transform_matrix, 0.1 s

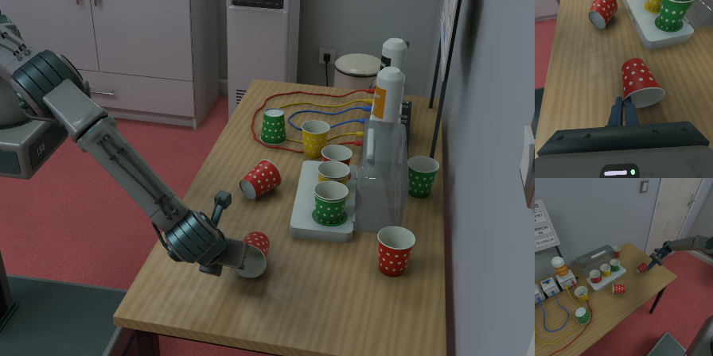R 630 -231 41, 13 67 -73, 99 -16 3, 4. Base. Camera 857 -1207 856, -13 84 -53, 99 17 2
matrix: 0.098 0.986 0.134 0.630 0.720 -0.164 0.674 -0.231 0.687 0.030 -0.726 0.041; gripper: 0.004
base: 0.000 0.000 0.000

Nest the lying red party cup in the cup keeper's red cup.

matrix: 0.095 0.988 0.126 0.631 0.734 -0.155 0.661 -0.230 0.673 0.030 -0.739 0.056; gripper: 0.000
